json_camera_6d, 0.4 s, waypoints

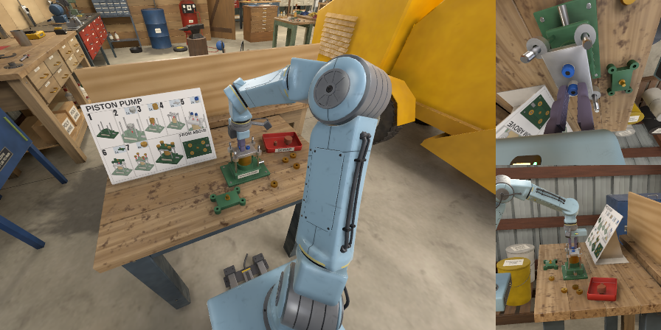R -22 -64 699, 1 72 69, 38 64 -67, 14. Base. Camera 573, 0 -73 -69
{"arm": {"position": [-0.022, -0.064, 0.699], "rotation": [0.923, -0.270, 0.273, 0.384, 0.638, -0.668], "gripper": 0.014}, "base": [0.000, 0.000, 0.000]}

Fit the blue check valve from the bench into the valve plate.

{"arm": {"position": [-0.022, -0.058, 0.705], "rotation": [0.924, -0.270, 0.271, 0.383, 0.639, -0.667], "gripper": 0.008}, "base": [0.001, 0.000, 0.000]}
